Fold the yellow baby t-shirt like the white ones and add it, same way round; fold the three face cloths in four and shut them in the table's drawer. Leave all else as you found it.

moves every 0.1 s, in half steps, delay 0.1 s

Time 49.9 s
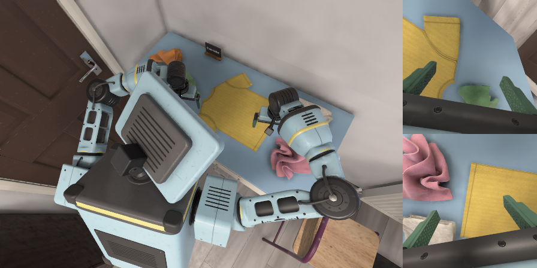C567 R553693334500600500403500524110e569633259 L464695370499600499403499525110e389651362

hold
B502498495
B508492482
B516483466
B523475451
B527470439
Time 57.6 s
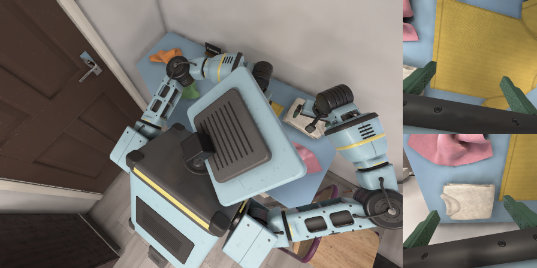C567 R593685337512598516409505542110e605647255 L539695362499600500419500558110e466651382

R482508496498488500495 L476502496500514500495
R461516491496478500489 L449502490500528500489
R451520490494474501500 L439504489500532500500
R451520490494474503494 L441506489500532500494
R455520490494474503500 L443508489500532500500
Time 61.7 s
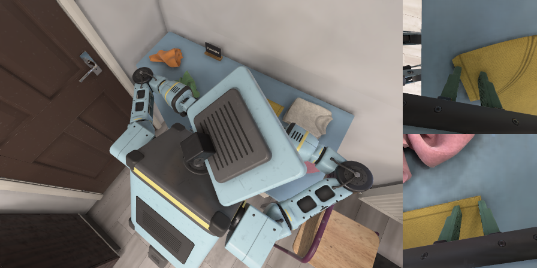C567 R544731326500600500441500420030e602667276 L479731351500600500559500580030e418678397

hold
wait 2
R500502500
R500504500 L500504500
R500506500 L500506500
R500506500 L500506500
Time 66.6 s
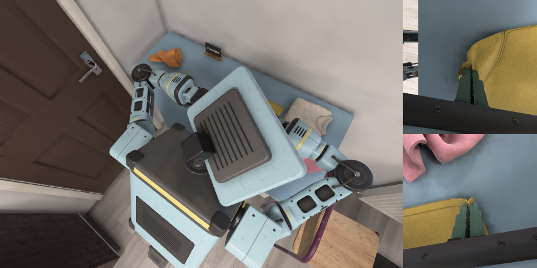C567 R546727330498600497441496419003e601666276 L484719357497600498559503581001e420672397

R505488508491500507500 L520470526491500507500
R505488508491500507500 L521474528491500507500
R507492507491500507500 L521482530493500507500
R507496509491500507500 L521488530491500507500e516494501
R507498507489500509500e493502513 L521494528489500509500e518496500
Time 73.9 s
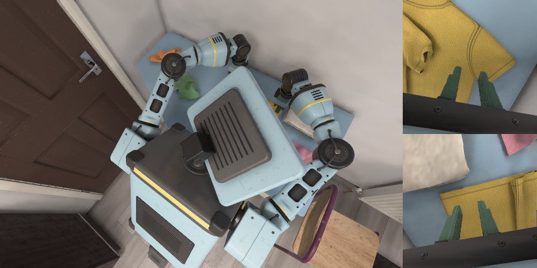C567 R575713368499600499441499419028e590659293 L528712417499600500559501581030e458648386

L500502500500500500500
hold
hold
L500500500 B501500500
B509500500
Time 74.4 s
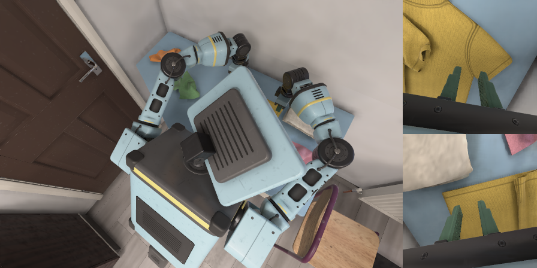C567 R575713369500600499441499420028e589659293 L528712417500600500559500581030e458647385

B522500500
B532500501
B531500501
B519500500
hold
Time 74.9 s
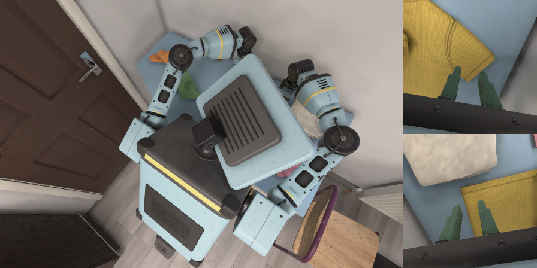C567 R583713380499600499441499420028e596659302 L536713428500600500559500581030e465647395

hold
hold
hold
hold
R500500500
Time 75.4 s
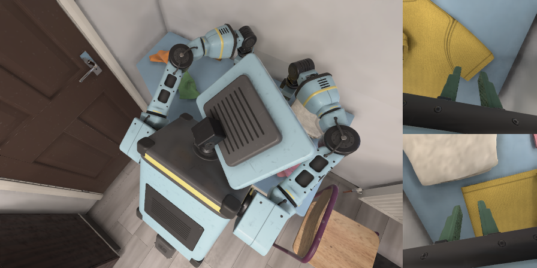C567 R583713379500600499441499420028e597658303 L535712427500600500559500581030e465647396

hold
hold
hold
R500512500 L505512506
R500522500 L507522509
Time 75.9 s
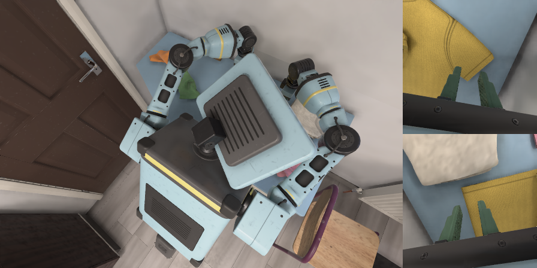C567 R583713379500600499441499420028e597658303 L535712427500600500559500581030e466647396

R502526500 L509528511
R500526500 L509528513500500500497
R500526500 L509528513
R500526500 L511528511
R500526500 L511526511
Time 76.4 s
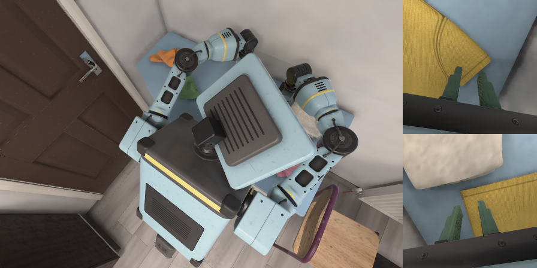C567 R583720379500600499441499420028e597662304 L538720431500600500559500581027e469653396

R500526500 L509528513
R500526502502500500500 L509526513
R500524502 L509526511
R500516500 L505516506
hold
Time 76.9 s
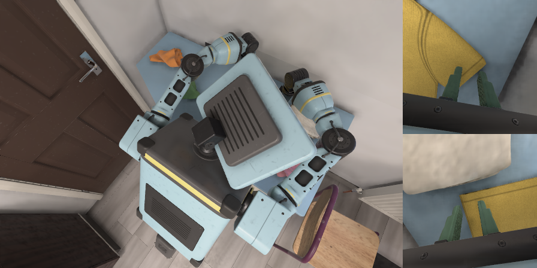C567 R583726379500600500441500420028e598666304 L540727434500600500559500581027e474660394

hold
hold
R500506500 L500506502
R500512500 L500512502
R500516498 L502516500
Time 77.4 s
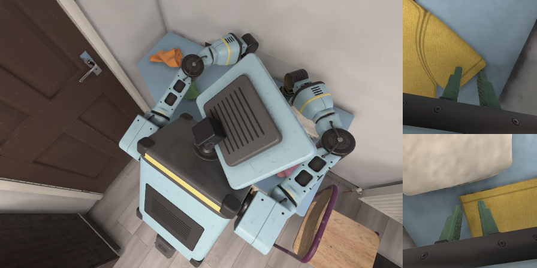C567 R583727379500600500441500420028e598666303 L540727434500600500559500581027e475661394

R500516498e500498500 L502516500
R500516498e498498504 L500516500
R500514500e500504500 L498514500
Re500508502 L498510500
L500504500
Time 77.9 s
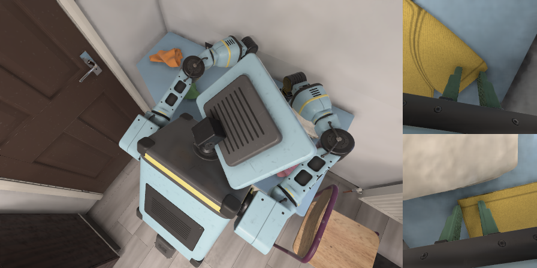C567 R582732379500600500441500420028e598667304 L540732434500600500559500581027e475663395

hold
hold
R500502500
R500504500 L500502500
R500506500 L500506500
R500506500 L500508500
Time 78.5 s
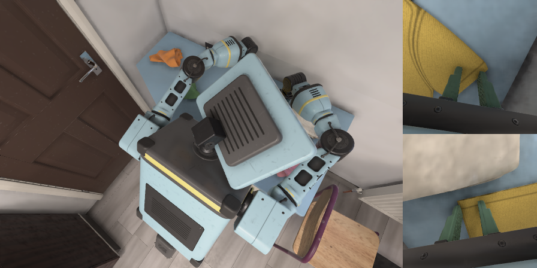C567 R583732379500600500441500420028e598668303 L540732434500600500559500581027e475664395

R500506500 L500508500
R500506500 L500506500
R500508500 L500508500
L500508500498502500500
hold
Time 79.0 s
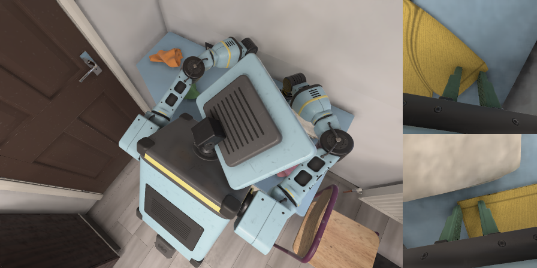C567 R583733379500600500441500420028e598669304 L540733434500600501559500581027e475664395

hold
R500506500500500500496 L500508500500500500496
R498506498 L498508498
R498508496500500500496 L498508496500500500496
R498508496 L498508496500500500496
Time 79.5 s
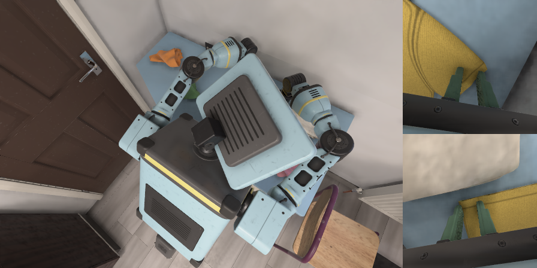C567 R582733378499600500441500420020e598669303 L540733434501600500559499580023e475664395

R498506496500500500496 L495506494
R498506496 L496508496498500502496
R498508496500500498496 L496508496
R498508496 L498508496500500500496
R498506496498500500497 L498508496
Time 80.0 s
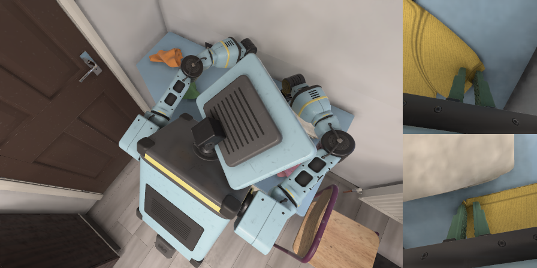C567 R582733378500600500440501420012e599668303 L539733432500600500559500580012e473664396

L498508498498500500497
R500508498500500500497 L498508498
L498508498500500502497
R500508498 L498508498
R500508498498500500503 L498508498500500500505
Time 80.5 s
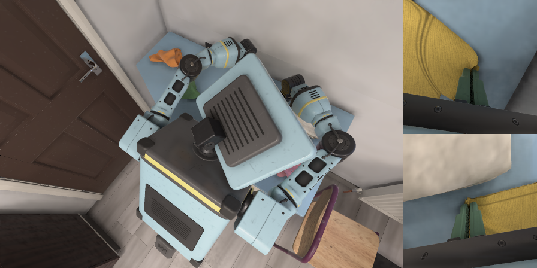C567 R581733377500600500440500420004e599668302 L539733432500600501559499581002e472663396

R500508498498500500497 L498508498498500500497
L500508500498500500497
L500508500
hold
hold
L500508500500502502506
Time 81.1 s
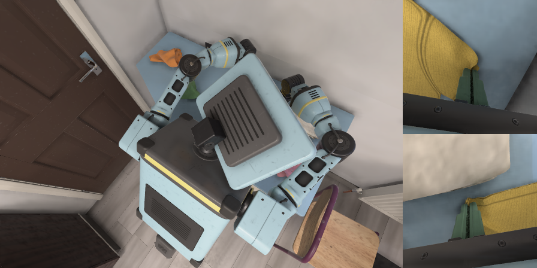C567 R581733377500600500440500420002e599668303 L539733432501600500559500581002e472663396

R502508500500500500506
hold
hold
hold
R500502498 L498494498
R500496498 L498482498
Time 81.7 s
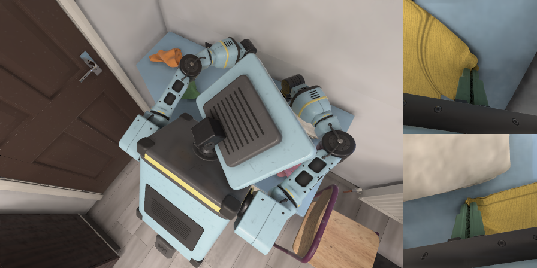C567 R581733377500600500440500420003e599668302 L539733432500600500560500580002e472663396

R500490498 L498474496
R500486498 L495472494
R500486498500498500500 L493470493500498500500
R500488498 L493472491
R500488498 L493474489498500500500
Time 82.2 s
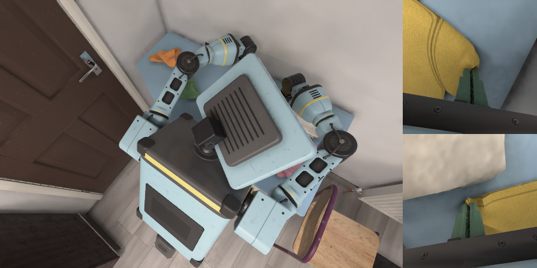C567 R581730376500600500441500419003e599667302 L538727430500600500559500580002e470659397

R498488496 L491472489
R498488496504500498500 L489470487504500498500
R498488496508500495500 L489470485507500493500e464460505
R496486496509500493500 L484468479509500493500
R495486494509500493500 L482468474507500493500
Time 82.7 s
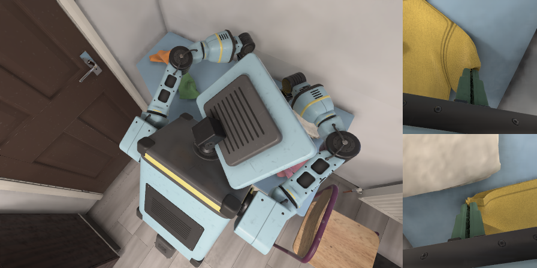C567 R580727376502600503441503419003e601665300 L535719427502600503559497580002e463651398

R495488492509500493500 L479470472507500493500
R495488492509500493500 L477472470509500493500
R495492492509500493500 L477480468509500493500
R493494493509500493500 L477486470509500493500e454488506
R495498492509500491500 L479494472509500493500e457498508
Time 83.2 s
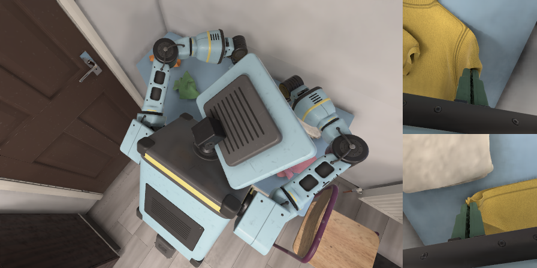C567 R579723374508599512442514420003e603662296 L530712419509599511559486580002e451642399

R495500492511500491500 L479498472511500491500e459500508
R493500493513500491500 L479500472511500491500e459504508
R493498493513500491500e507488485 L479500472511500491500e460502506
R495500490513500491500 L479502472513500491500e464504505
R493500491513500491500 L479500470513500489500e464506505
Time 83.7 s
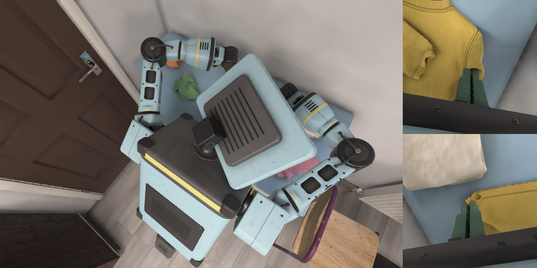C567 R578723372517596523443528423003e605661292 L524711412516596522557473578002e440642401

R493500491511500491500 L477502470513500491500e468508505
R493502493511500491500 L477504472513500491500
R495502492513500491500 L479506472511500491500e476510504
R493504493511500491500 L479510472509500491500e478518506
R493504493511500491500 L479516472511500493500e483520508
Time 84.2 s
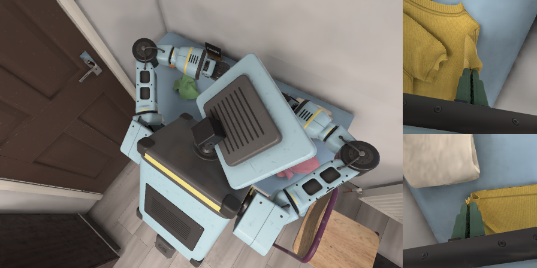C567 R576723369525591534446542427003e607660289 L518711404525591534554458573002e431644402

R493506493511500491500 L479520472511500493500e488514505
R495506490511500491500 L479522472511500491500e490510503
R495508490511500491500 L480524474511500491500
R495508492511500491500 L482524476511500493500
R495508494509500493500 L484524477511500493500
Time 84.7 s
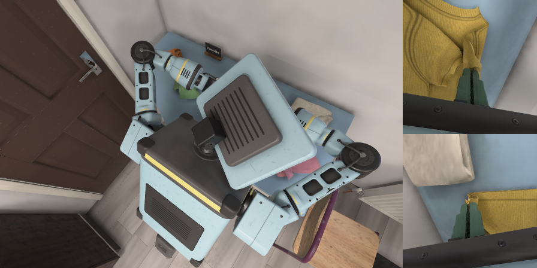C567 R574725367532584543450554432003e607660288 L513716396532584543550446568002e428648403

R496506496509500493500 L484524477509500493500
R496506496509500493500 L484522479507500493500
R495506494508500495500 L486522481506500495500
R497508494508500495500 L486522483508500495500
R498508496508500495500 L488522483508500495500
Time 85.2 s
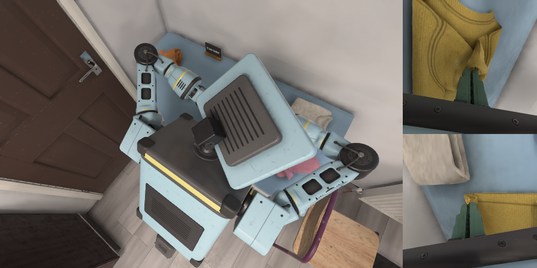C567 R573726366537578550454562437003e608663288 L508722390537579550546438563002e429652404

R498508496508500495500 L493522487508498495500e517514507
R498504498504500496500 L497514494e516506503
L500504498
L500500500
hold
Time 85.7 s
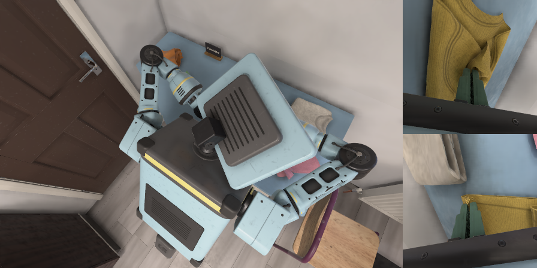C567 R573728365540574554456567440003e608664288 L507726388539575554544433560002e432655405

hold
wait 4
R498500496 L498502500498502500500
R495502492498500502500 L498504502
R493502493496500502500 L498504502496500502500
R495502494494500505510 L500504500496500504510
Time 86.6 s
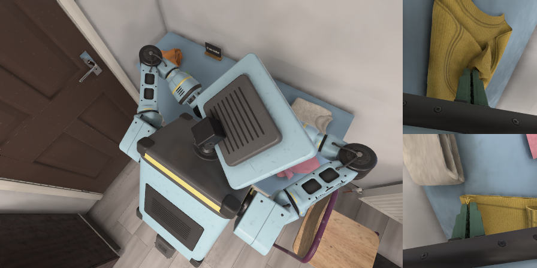C567 R572728364539575553455566439003e608664288 L506727388539576553545434561002e431655405

R498502496494500505505 L502502500494500505506
R498500498493500507505 L500500498492500505508
R498500498491500507500 L500500500490500505500
R500500498491500507506 L500500500491500507508
R500500500491500507500e500490502 L498498500491500507500
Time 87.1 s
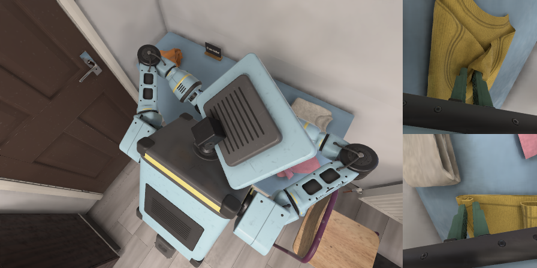C567 R571728363535581547452559435017e608663288 L506728388536581547547441565016e430654405

R498498500491500507505 L500498498491500507506
R498498498493500507500 L498498498491500507500
R500498498493500507506 L498498498491500507506
R500498498491500507500 L500498498491500507500
R498498498491500507500 L500498498491500507500
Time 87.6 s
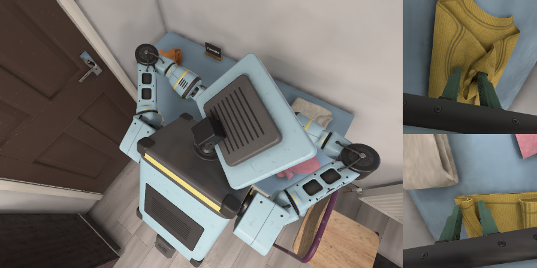C567 R571728363530586541449550430028e608662287 L506727387530587540551450570028e429653405

R495500494491500507500 L495500494491500507500
R491498491489500507500 L491500491491500509500
R489498485489500507500 L489500485491500509500e500490498
R486496479489500509500 L486498481489500507500e496490496
R484496477489500509500 L484498477489500507500e496490496
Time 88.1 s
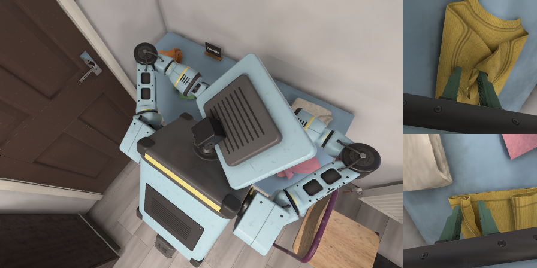C567 R569728360523592532446539426028e608661288 L504727385523592532554460574028e429651404

R484496477489500507500 L484498479489500509500
R486494481489500507500 L486498481489500509500
R489492487489500509500 L489496485489500509500
R492490495487500509500e496492504 L489494491487500509500
R494486499485500511503e495490507 L488488495485500511503
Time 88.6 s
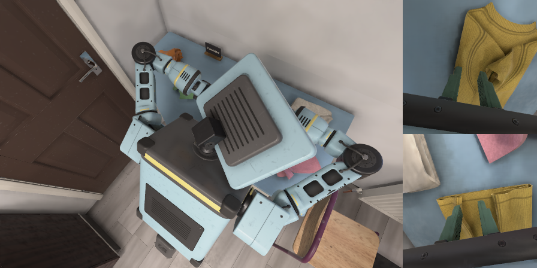C567 R565726355516596522443527422028e608660287 L500726380516596522557473578028e428649404

R490478503485500511500e493486509 L486480497485500511500
R486472505485500511500 L484474499485500511500
R485464507485500511500 L478470504485500511500
R485460509485500511503 L477464508485500511500
R483458514485500511500 L475460510485500511500
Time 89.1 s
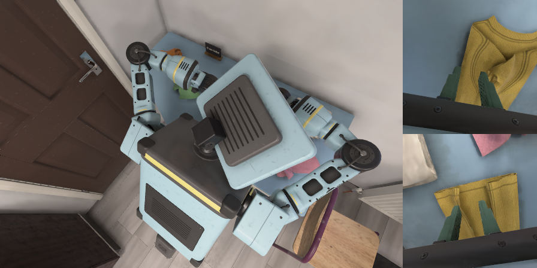C567 R562718356506600508441510420034e605657290 L496719380506600508559490580031e423648403

R483458514487500509500 L477460510487500509503
R489472509493500507500 L487474507493500507500
hold
R502500500
hold
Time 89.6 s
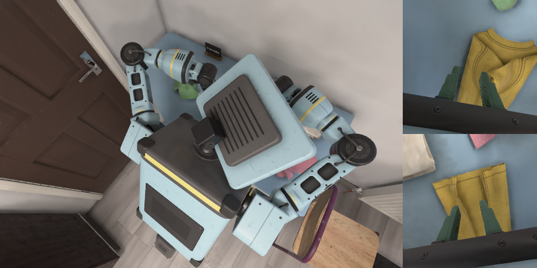C567 R559711358500600500441500419034e602655294 L492713381500600500559500581034e418647402

L498500500
hold
hold
hold
B500502500
B500508499
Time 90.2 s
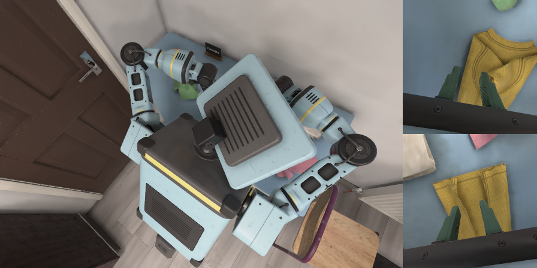C567 R559711359500600500441500419034e602655294 L492713381500600500559500581034e418647402

B500516498
B499523498
B499528498
B500531498
B500530497
